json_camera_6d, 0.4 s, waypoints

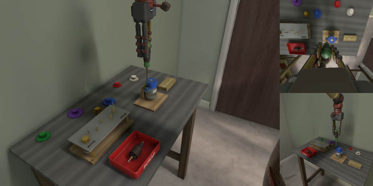R 22 -165 776, 4 84 54, 47 -49 73, 32. Camera 550, -3 -84 -55
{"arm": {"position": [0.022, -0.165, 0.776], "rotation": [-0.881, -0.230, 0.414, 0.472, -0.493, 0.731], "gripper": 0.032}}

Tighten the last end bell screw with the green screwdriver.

{"arm": {"position": [0.025, -0.165, 0.779], "rotation": [-0.129, -0.542, 0.830, 0.991, -0.100, 0.088], "gripper": 0.000}}
